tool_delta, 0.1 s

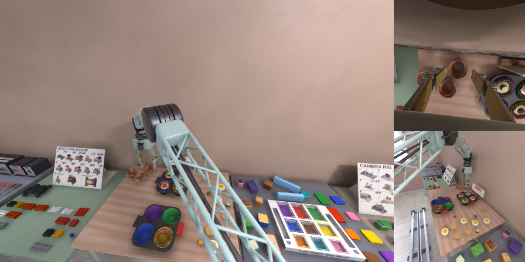R -367 671 793, 1 100 -1, 99 -1 -16, 83. Base. Camera 1597, 0 44 90, 100 0 0

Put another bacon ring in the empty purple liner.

R504497501501502500500
